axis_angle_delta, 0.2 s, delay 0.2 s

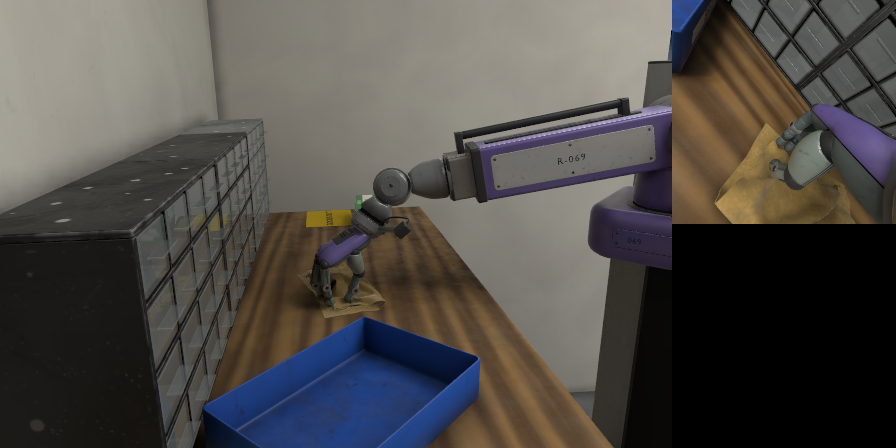R 435 -456 19, -2 -5 -100, 85 -52 0, 22, tips 15 29 122, 21 66 123, 4 66 123, -12 66 120, -28 68 108. Camera 1093 163 423, -70 -66 -28, -68 73 -3

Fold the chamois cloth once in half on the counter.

position: 0.1 0.0 -0.3; rotation: -0.57 -0.82 0.02 1.0; gripper: 1.6; thumb: 0.0 0.4 0.1; index: 0.0 -0.4 0.0; middle: 0.0 -0.5 0.0; ring: 0.0 -0.5 0.0; little: 0.0 -0.5 0.0
